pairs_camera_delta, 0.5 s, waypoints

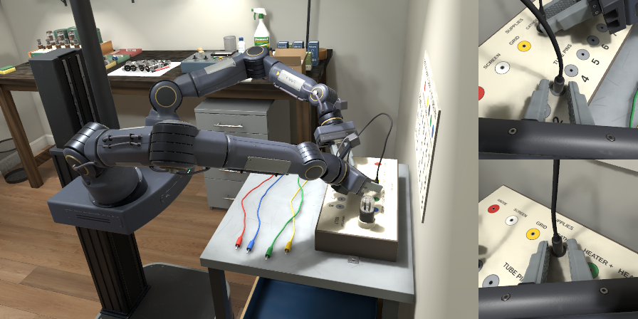R 343 66 1049, 82 28 49, 36 41 -84, 22. L 299 15 1148, 21 91 -37, -98 17 -14, 22. Base. Camera 1492, -9 -88 -47

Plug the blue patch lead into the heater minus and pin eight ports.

R: position x=-116 y=-31 z=-64 rotation rx=-22.1 ry=-17.9 rz=+13.0 | L: position x=-47 y=-92 z=+31 rotation rx=+27.0 ry=+4.7 rz=+0.8 | base forward=+0 left=+0 turn_left=+0.0
